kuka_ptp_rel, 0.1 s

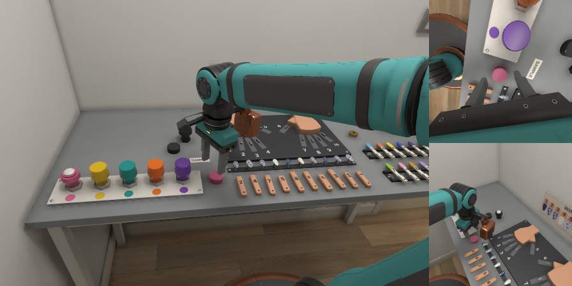R joints -44 -21 129 1 72 91, 325 257 63, -1 1 -100, 73 68 0, 57. Camera -226 234 527, 81 3 -59, 8 -100 5

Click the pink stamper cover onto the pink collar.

PTP_REL {A1 0.14, A2 0.08, A3 0.05, A4 0.00, A5 -0.13, A6 -0.14}
